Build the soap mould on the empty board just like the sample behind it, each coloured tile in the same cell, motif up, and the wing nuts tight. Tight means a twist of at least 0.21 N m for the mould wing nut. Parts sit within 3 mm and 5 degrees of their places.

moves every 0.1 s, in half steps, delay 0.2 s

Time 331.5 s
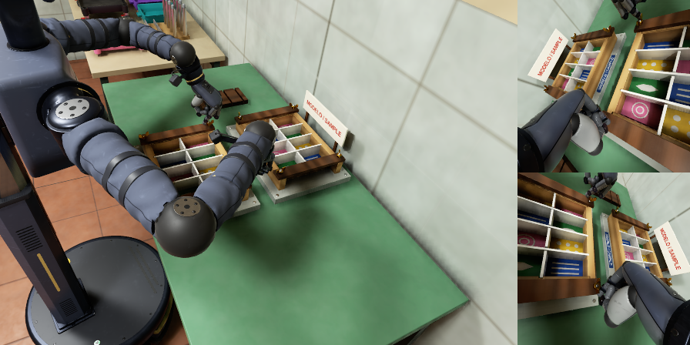C543 R506678427496598483522518596000t521544580i517549625m506544574r490540566l477539559e477617339 L469678494483598505406482530000t521456580i517452624m506456575r490460566l478461560e398635555

R478500512501590499500i500499500 L513500521497588500500
R485496516501566499500e522490521 L517496514499566499500e511504491
R492486514500496500500i500499500 L513486507499498499500
R499476510500434500500 L506478503499436501500
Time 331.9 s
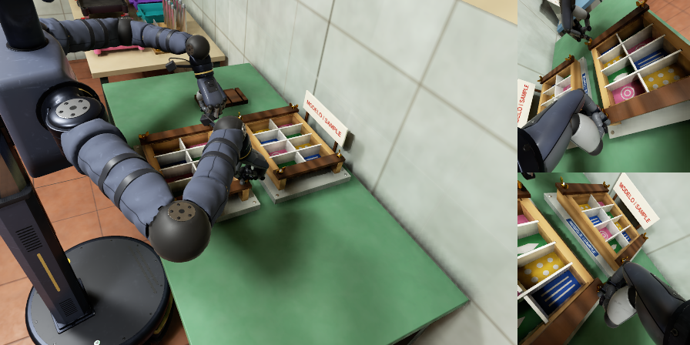C543 R501678427486598489576517562000t521544580i517548625m506544574r490540566l477539559e475618337 L471678499490598514444482581000t521456580i518454624m506456575r490460566l478461560e398635556

R506478511500410500500 L506480494500410500500e496466510
R515488517501404499500 L511490486500404500500
R519496521501402499500 L515496481500402500500i500498501
R519502521500402500500 L515502481500402500500
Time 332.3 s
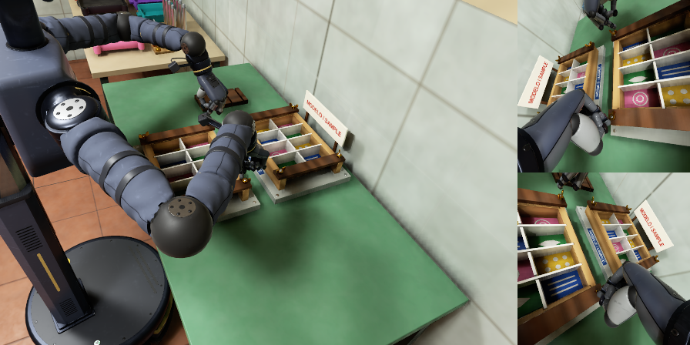C543 R502674430493598484540518590000t521544580i517547624m506544574r490540566l477539559e476617338 L472674498485598508414482548000t521456580i518454624m506456575r490460566l478461560e398631556

R516504518500402500500e541486553 L515504484500402500500
R509512511500398500500e540488551 L507512487500398500500
R503522503501398499500e537496554 L498524493500398500500
R507522493501460501500 L488520492500460500500
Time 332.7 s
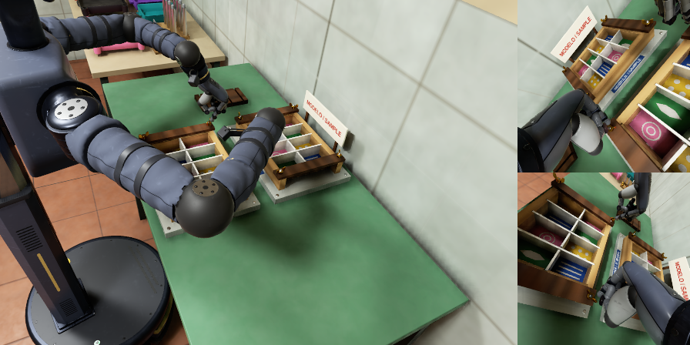C543 R506675434506598483468518593000t521544580i517548624m506544574r490540566l477539559e484615347 L476674494483598495405483476000t521456580i518453624m506456575r490460566l478461560e404630552

R515508481500540500500 L481508488501540501500
R506500473499582499500 L474502495501582501500
R496498472501592499500 L473500502500594500500e450494541
R488500475501594499500 L476500513499594501500e449492540
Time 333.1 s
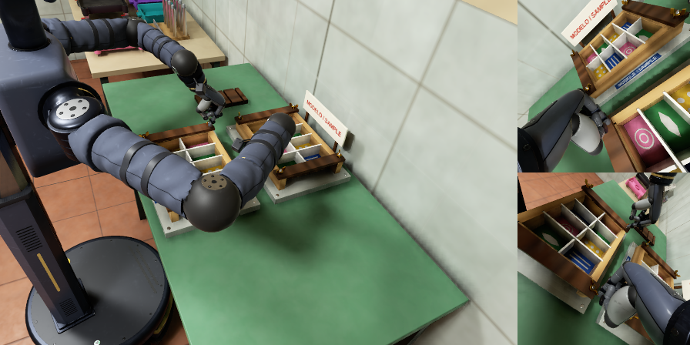C543 R509678431507598484460518590000t521544580i517548625m506544574r490540566l477539559e486615350 L473678492484598494407483468000t521456580i518452625m506456575r490460566l478461560e407632549

R480500481500594500500 L484500520499592501500e456496532
R474500489500592500500 L492500523499592501500e469500521
R474500498500590500500i500497499 L501500525499590499500e487502507
R476498508500588500500 L509500522499588499500i500503499
